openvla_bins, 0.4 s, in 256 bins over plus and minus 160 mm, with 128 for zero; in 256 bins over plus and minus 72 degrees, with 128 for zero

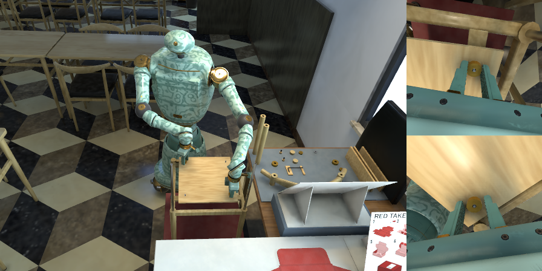R -110 153 1723, -5 77 64, -40 57 -72, 35. L 153 314 1552, -5 76 65, -4 64 -76, 23. Base. Camera 1976, 5 -76 -65

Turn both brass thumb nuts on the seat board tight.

128 128 128 124 190 180 0 128 128 128 127 146 143 0 128 128 128
